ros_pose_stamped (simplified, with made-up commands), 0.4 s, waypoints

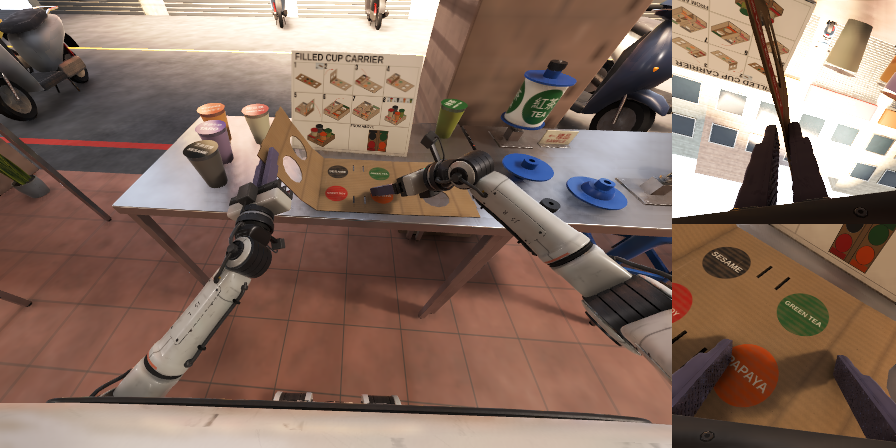R 669 -148 820, 62 39 -69, 51 -86 -2, 108. L 604 172 959, 99 4 14, 3 89 -45, 12. Base. Camera 145 3 1264, 64 2 -77, 3 -100 0
right_pose: {position: {x: 0.6692, y: -0.1484, z: 0.8205}, orientation: {x: -0.886, y: -0.242, z: -0.380, w: 0.114}}
right_gripper: {position: 0.1084}
left_pose: {position: {x: 0.6038, y: 0.1719, z: 0.9591}, orientation: {x: -0.167, y: 0.633, z: -0.164, w: 0.738}}
left_gripper: {position: 0.0115}
base: {forward: 0.0000, left: 0.0000, turn_left: 0.000}

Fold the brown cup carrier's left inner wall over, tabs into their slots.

right_pose: {position: {x: 0.6664, y: -0.1494, z: 0.8062}, orientation: {x: -0.892, y: -0.239, z: -0.364, w: 0.118}}
left_pose: {position: {x: 0.6021, y: 0.1281, z: 0.9768}, orientation: {x: -0.078, y: 0.605, z: -0.078, w: 0.789}}
left_gripper: {position: 0.0000}
